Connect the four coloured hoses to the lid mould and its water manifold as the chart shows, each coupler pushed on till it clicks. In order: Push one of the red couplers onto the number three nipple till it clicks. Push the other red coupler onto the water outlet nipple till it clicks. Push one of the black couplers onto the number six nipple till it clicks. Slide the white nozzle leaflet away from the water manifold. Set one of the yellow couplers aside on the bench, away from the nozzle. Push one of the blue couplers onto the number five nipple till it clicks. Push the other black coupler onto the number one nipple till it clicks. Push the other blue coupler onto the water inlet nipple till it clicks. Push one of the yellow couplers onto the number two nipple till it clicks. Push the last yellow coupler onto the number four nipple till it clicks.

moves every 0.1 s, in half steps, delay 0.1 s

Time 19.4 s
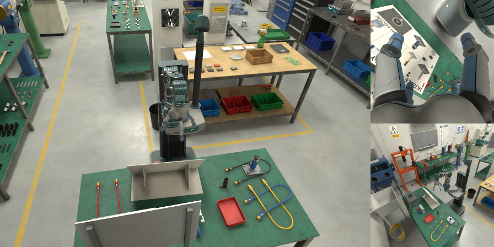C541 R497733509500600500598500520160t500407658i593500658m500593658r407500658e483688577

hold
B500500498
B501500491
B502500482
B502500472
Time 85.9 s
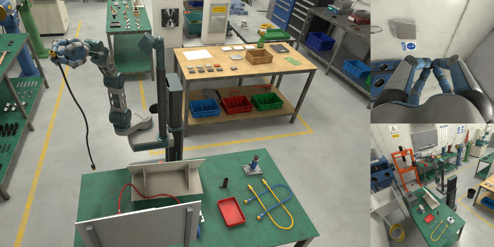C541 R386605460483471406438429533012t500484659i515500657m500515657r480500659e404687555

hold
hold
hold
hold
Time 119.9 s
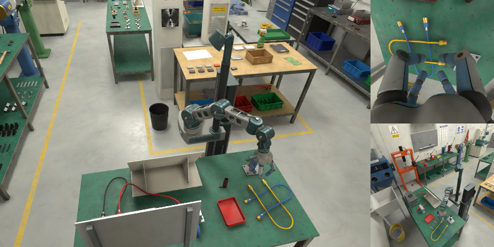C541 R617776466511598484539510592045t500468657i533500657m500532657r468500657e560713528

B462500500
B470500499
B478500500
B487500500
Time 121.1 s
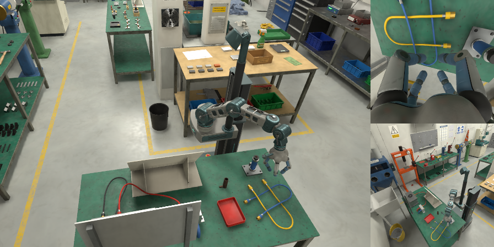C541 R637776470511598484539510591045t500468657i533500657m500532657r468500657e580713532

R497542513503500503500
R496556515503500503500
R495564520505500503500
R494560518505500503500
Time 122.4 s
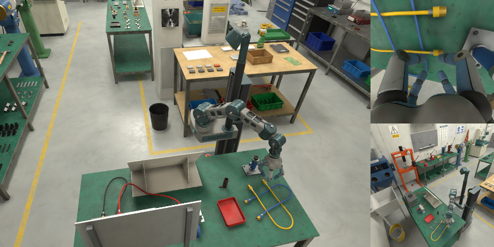C541 R636797476507599488539508592045t500468657i533500657m500532657r468500657e580717532

R496520499509500504500
R493536496514498507500
R488546495517498510500
R491550496514498509500
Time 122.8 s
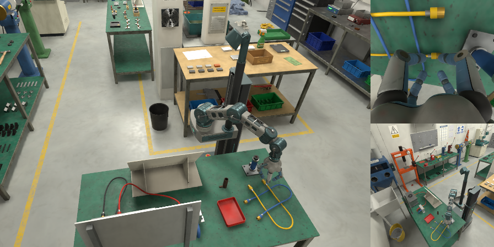C541 R634802476503600496538503593045t500468657i533500657m500532657r468500657e582720529

R495546497510500506500
R496536499505500503500
R498528500
R500520500
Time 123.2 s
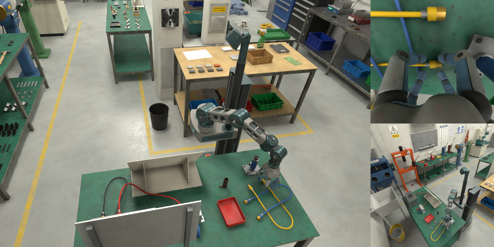C541 R633811475499600503537498593045t500468657i533500657m500532657r468500657e585727524

R500512500
R500506500
hold
Rt500499501
Rr499500501
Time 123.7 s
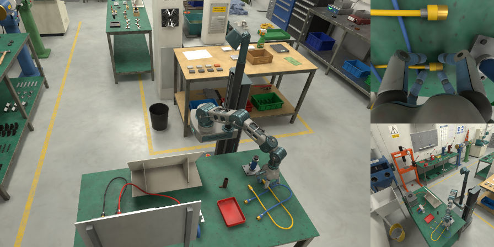C541 R633813475499600502537498593045t500468657i533500657m500532657r468500657e586728524

Rt500504501i494500500m500495501r504500501
Rt500511500i488500500m500489500r511500500
Rt500512500i488500500m500489500r512500500
Rt500513500i488500500m500488500r513500500
Rt500500499i497500498m500497498r502500498
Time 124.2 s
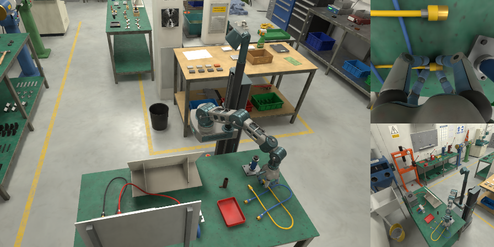C541 R633813475499600502537499593028t500478657i524500658m500525658r477500657e586728524

Rt500501497i491500494m500490494r506500495
Rt500505494i484500490m500483490r512500491
Rt500507496i483500491r513500493
Rr511500494
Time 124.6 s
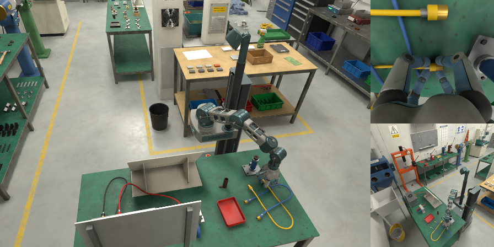C541 R633814475499600502537498593024t500481655i523500656m500523657r481500655e586728524

Rr510500495
Rt500506497i483500492m500483492r511500494
hold
hold
hold
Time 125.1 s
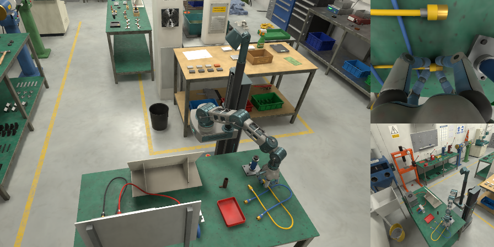C541 R633814475499600502537498593023t500481654i523500656m500523657r481500654e586728524

Rt500506498
hold
hold
hold
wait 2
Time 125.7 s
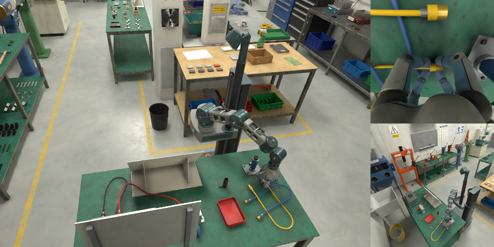C541 R633814475499600502537498593023t500481655i523500656m500523657r481500654e586728524

R504496501500502500500
R511488502502506501500
R526478504502512501500
R538472511502516501500
R553470530502520501500
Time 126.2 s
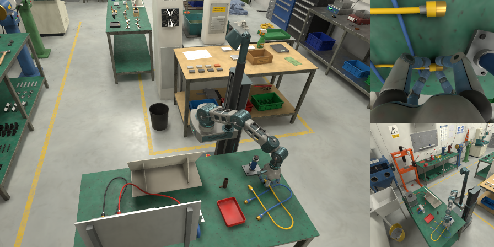C541 R636811476499600504542497591023t500481655i523500656m500523657r482500654e588728524

R563470546502524501500
R567472564502522501500
R562476578500518500500
R545484590
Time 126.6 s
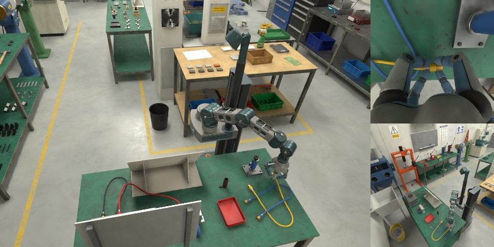C541 R648805485498600506555496583023t500481655i523500656m500523657r482500654e596726528

R524488597
R500492601502492500500
R482496605502486500500
R475498607502482500500
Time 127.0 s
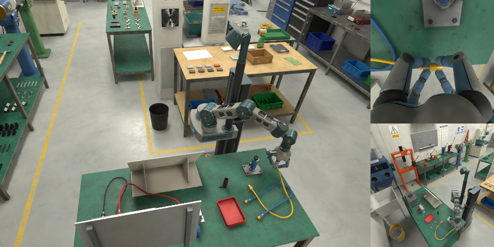C541 R654803505499600505557496582023t500481655i523500656m500523657r482500654e595718538

R474498605502480500500
R469498594502478501500
R462500579500476502500
R452502555500472500500
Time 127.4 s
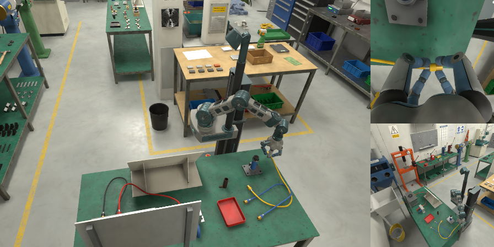C541 R649803527498600505545496589023t500481655i523500656m500523657r482500654e588710549

R445502536502466500500
R439502521502464501500
R437504511500462502500
R436504507500462500500
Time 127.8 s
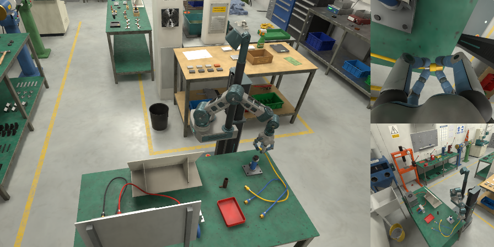C541 R637803536497600505523496597023t500481655i523500656m500523657r482500654e579705554

R434502508500462500500
R434502508500462502500
R435504505500462502500
R436504499502462500500
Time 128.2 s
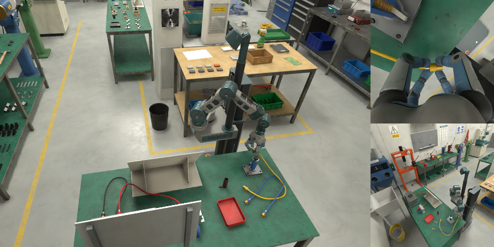C541 R624804537496600503495496600023t500481655i523500656m500523657r482500654e569701557

R434504491502464500500
R429506480500466500500
R426508469500466498500
R422508457500466498500
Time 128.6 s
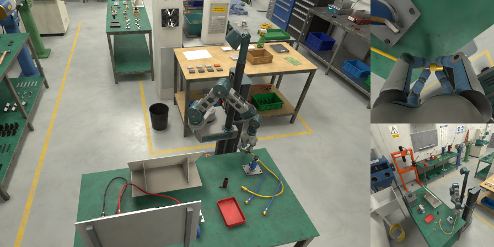C541 R609805535496600503468496595023t500481655i523500656m500523657r482500654e559698558

R422510451500468498500
R434514458500474498500
R447516470500482498500
R463520482498488499500
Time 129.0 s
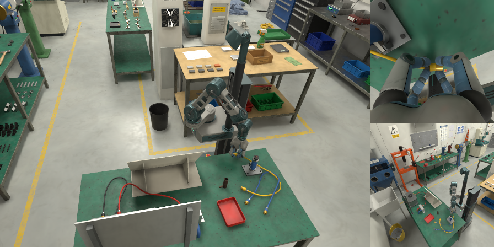C541 R594808526497600502448497585023t500481655i523500656m500523657r482500654e550696557

R475520492
R487516499
R494510501500500500500
hold
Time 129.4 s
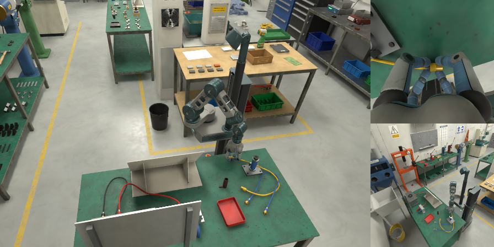C541 R588812524498600501443498582023t500481655i523500656m500523657r482500654e548697556

hold
hold
R505492503500502500500
R508484508500506500500
R516472515500512502500
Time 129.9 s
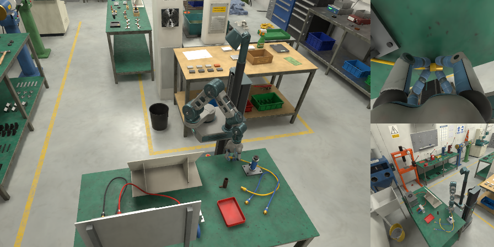C541 R588812524498600501443498582023t500482655i523500656m500523657r482500654e548697556

R521460520500518502500
R531446525500524502500
R534436529500528502500
R536426528498526500500
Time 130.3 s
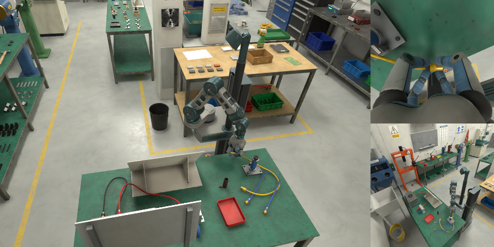C541 R592804528497600501454497589023t500482655i523500656m500523657r482500654e547694560

R533416525497524495500
R526406521493522487500
R520398514487520482500
R517390510484516477500
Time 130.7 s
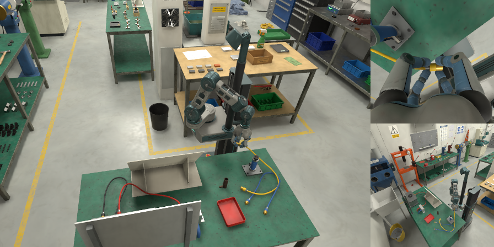C541 R599786533502600498472502596023t500481655i523500656m500523657r482500654e541690566

R516386506483514473500
R514386505483514471500
R514388505483514473500
R514402505486512477500
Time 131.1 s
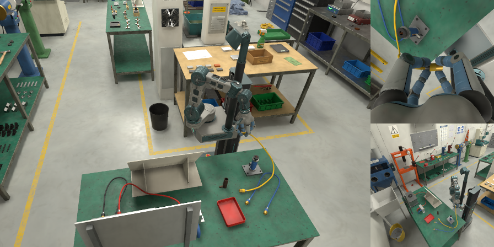C541 R603762534519597485485518597023t500482655i523500656m500523657r482500654e526687575

R512420505489508480500
R507446502492506485500
R504466501494504491500
R504484501
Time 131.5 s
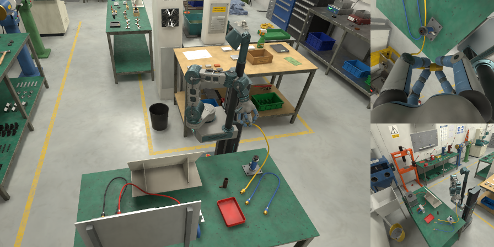C541 R605744535532591475495528596023t500482655i523500656m500523657r482500654e518687578

R502494500
hold
hold
hold
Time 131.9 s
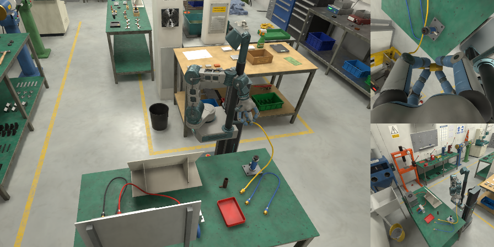C541 R606742535533590473497530595023t500482655i523500656m500523657r482500654e518687577

hold
hold
hold
hold
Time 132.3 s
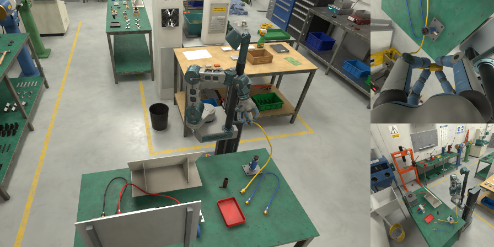C541 R606742535533590473496530595023t500482655i523500656m500523657r482500654e518687577

hold
hold
hold
hold
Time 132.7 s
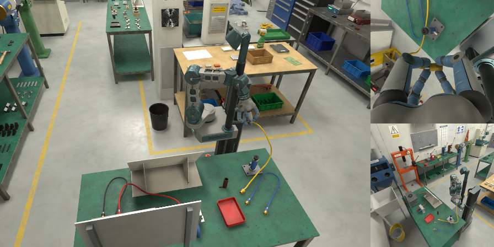C541 R606742535533590473496530595023t500482655i523500656m500523657r482500654e518687577

hold
hold
hold
R498506500502498501500
R494514499503498503500
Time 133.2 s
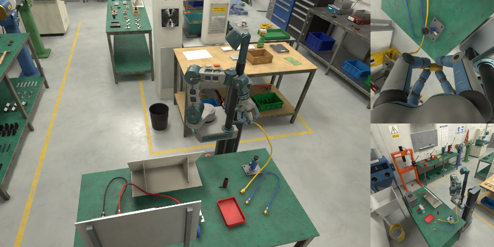C541 R606742535533590473496530595023t500482655i523500656m500523657r482500654e518687577

R486526495504496509500
R480538495507494513500
R475552492511490518500
R471562491512488522500
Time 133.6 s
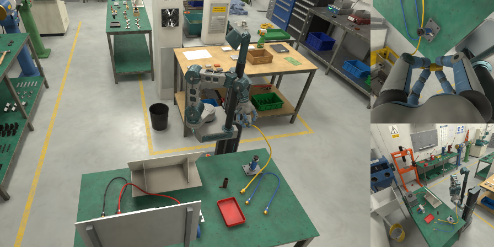C541 R603748534528593477492526596023t500482655i523500656m500523657r482500654e519687578

R469566489512488524500
R469568489514488523500
R469570489516488523500
R469570489515486521500
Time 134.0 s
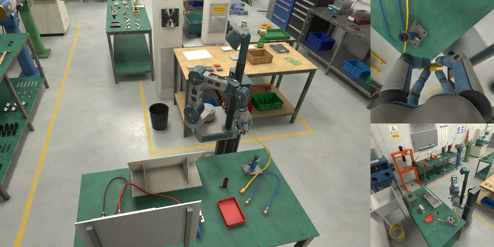C541 R597762533514598488480514597023t500482655i523500656m500523657r482500654e525687575

R468572487513486519500
R466572486510488516500
R467576481509488512500
R468578477506486507500
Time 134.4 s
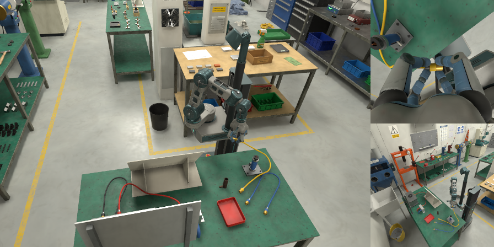C541 R589778530500600499469501595023t500482655i523500656m500523657r482500654e533689569

R469580475503486503500
R469580473500488500500
R469576475497490497500
R472570478497492497500
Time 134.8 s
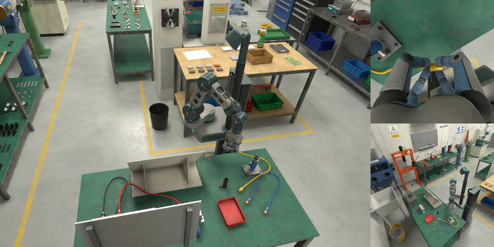C541 R583795525496600503460496591023t500482655i523500656m500523657r482500654e539691563

R476560485497494497500
R483550490498494499500e503518487
R487536497
R492522502
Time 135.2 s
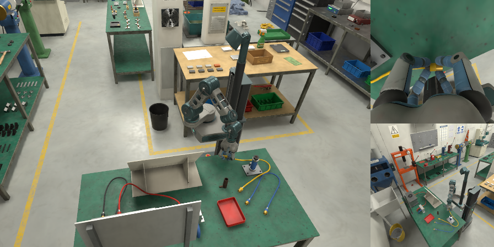C541 R577808521498600502455497589023t500482655i523500656m500523657r482500654e541695558

R496514501
R496508501
R498504500
hold
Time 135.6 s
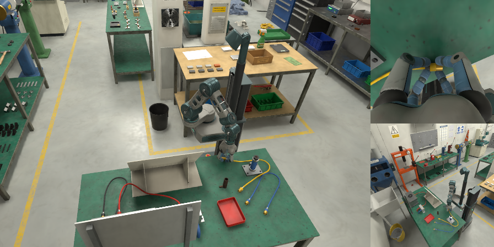C541 R576812521498600501454498589023t500482655i523500656m500523657r482500654e541696557

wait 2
Rr511500495
Rt500502499i489500495m500489495r506500497
Rt500493501i500500499m500500499r495500501
Rt500488503i507500501m500507501r488500503
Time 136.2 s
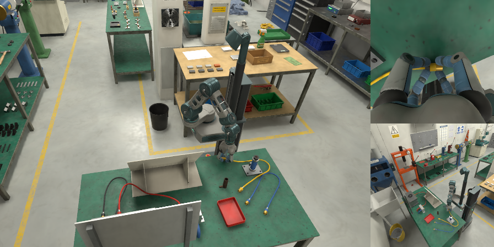C541 R576812522498600501455498589024t500481655i523500656m500524657r481500655e541697557

Rt500487503i508500501m500508501r487500503
Rt500492502i508500501m500508501
Rt500497500i504500500m500504500r495500501
Ri501500500m500501500r499500500
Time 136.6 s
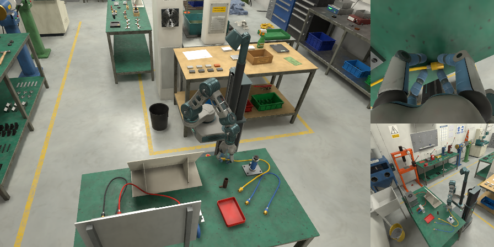C541 R576812522498600501455498589044t500468658i531500657m500532658r469500657e541696557

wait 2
R500498500
R500494500
R500486500
R500474500
R500464500500502500500
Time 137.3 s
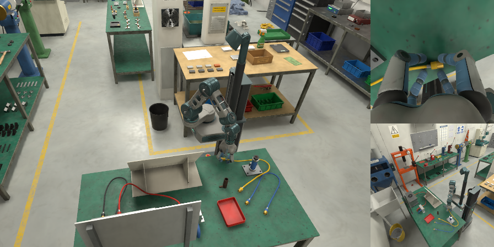C541 R576811521498600501455498589045t500468657i532500657m500532658r469500657e541696558

R501456496500512500500
R503452489498522499500
R507452480498540499500
R510454473495556497500
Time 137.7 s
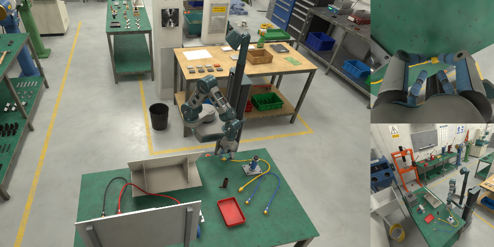C541 R577802520499600500462499593045t500468657i532500657m500532658r469500657e537693561

R513458468495570497500
R514460464495578495500
R515460461497580495500
R515460461496580493500
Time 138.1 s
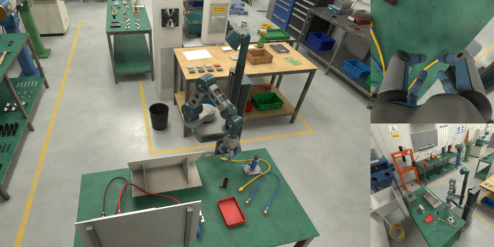C541 R579793514501600497510503599045t500468657i532500657m500532658r469500657e536692562

R515462461496580493500
R514468464496580493500
R514476464498580492500
R515482461500580492500
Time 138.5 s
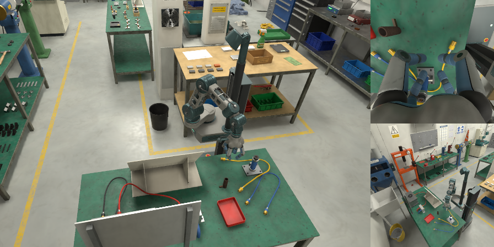C541 R582785505503600493564503577045t500468657i532500657m500532658r469500657e536692560

R515488461502580493500
R513494462502580493500
R513498462502580493500
R515498461502580493500
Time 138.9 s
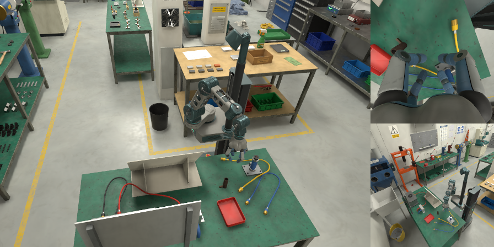C541 R585782497504600492596498528045t500468657i532500657m500532658r469500657e540694556

R515498461502580493500
R515496461500580492500
R513496462500582492500
R514498464502580493500
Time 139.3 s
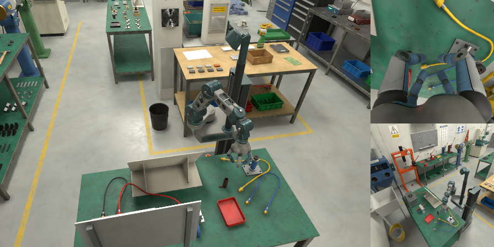C541 R588781489504600491595493469045t500468657i532500657m500532658r469500657e544696550

R516498463502580493500
R515498461502580491500
R513496462502580491500e514516472
R513498462502580491500e514518472
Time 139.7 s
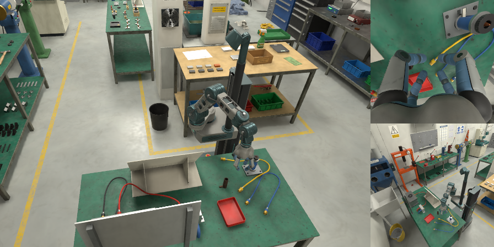C541 R592781481504599491560490421045t500468657i532500657m500532658r469500657e549698544

R513502462502580491500
R516508463502580491500
R515516461502580493500
R513522462504580493500
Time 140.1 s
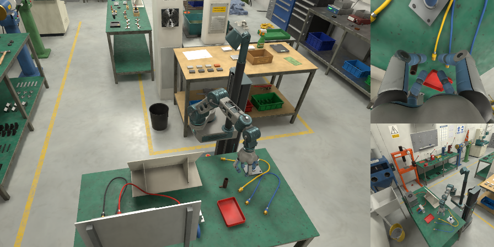C541 R595781472504599491505490401045t500468657i532500657m500532658r469500657e553702538

R515528461504580493500
R515532461505580495500
R516534463503580495500
R514534464503580495500
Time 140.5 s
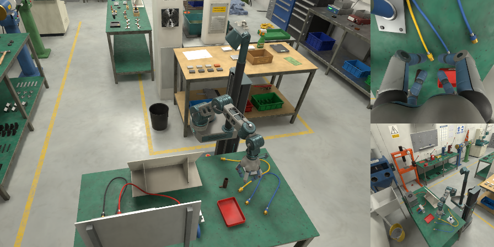C541 R598787464503600492448495415045t500468657i532500657m500532658r469500657e559708530

R513532462503582495500
R513532462503580495500
R514530466501572498500
R512526472501560498500
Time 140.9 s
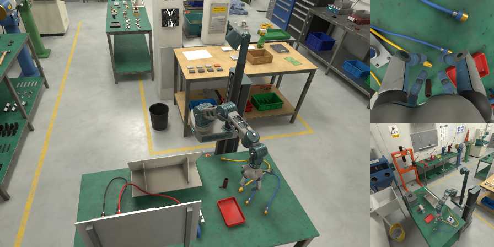C541 R601794456502600494409500458045t500468657i532500657m500532658r469500657e565715522

R507518480501544498500
R503510487500528498500
R502504493
R502500500498504500500
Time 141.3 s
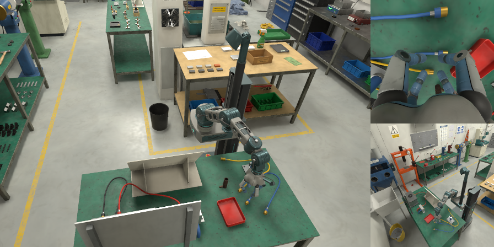C541 R602799451502600495400501492045t500468657i532500657m500532658r469500657e569720518

R500500500500500500500
hold
hold
hold
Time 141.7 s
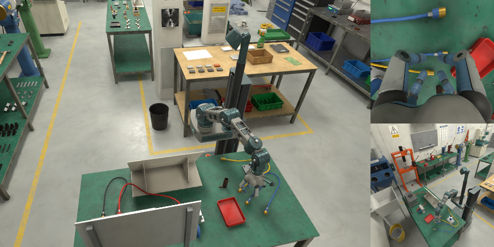C541 R602799451502600495400501493045t500468657i532500657m500532658r469500657e569720518

R502506500t500501499i498500499m500497499r502500499
R503516497502500501500t500505498i492500497m500491497r508500497
R509530494505498503500t500501499i498500499m500497499r503500499
R510542491505496503500t500505499i492500498m500492498r508500498
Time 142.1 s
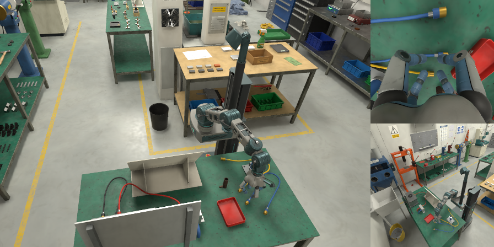C541 R603801450501600496400501493038t500471656i528500656m500527656r472500656e570721517

R509544494503498503500t500508497i488500495m500488495r512500495
R505540495503498503500t500510497i485500494m500486494r514500494
R503532497t500497502i503500502m500503502r497500502
R502528500500500500500t500498502i501500502m500501502r499500502
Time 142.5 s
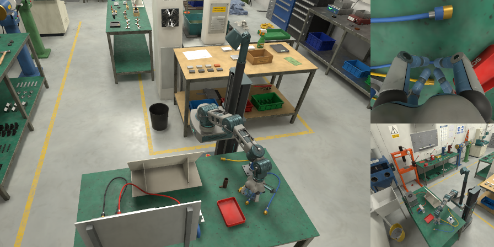C541 R605810449499600499400499491018t500479654i516500652m500516652r484500652e574729514

R498518500t500494504i511500506m500511506r489500506
R498512500i507500503m500507503r493500503
Rt500498501i507500503
hold
